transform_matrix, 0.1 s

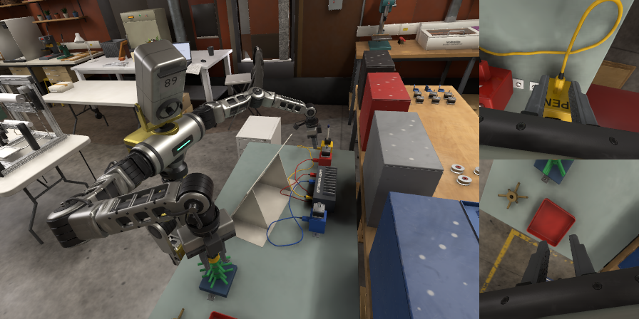R 470 -331 1196, 0 0 -100, 54 84 0, 30. L 451 629 939, 20 3 -98, -16 99 0, 29. Base. Camera 740 -583 1719, -45 69 -57, 87 49 -10
right matrix: -0.841 0.542 0.004 0.470 0.542 0.841 0.001 -0.331 -0.003 0.003 -1.000 1.196; gripper: 0.030
left matrix: -0.966 -0.160 0.202 0.451 -0.157 0.987 0.029 0.629 -0.204 -0.003 -0.979 0.939; gripper: 0.029
base: 0.000 0.000 0.000

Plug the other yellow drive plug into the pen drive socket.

right matrix: -0.841 0.542 0.005 0.469 0.542 0.841 0.001 -0.331 -0.003 0.004 -1.000 1.196
left matrix: -0.976 0.024 0.216 0.418 0.022 1.000 -0.009 0.610 -0.216 -0.004 -0.976 0.956
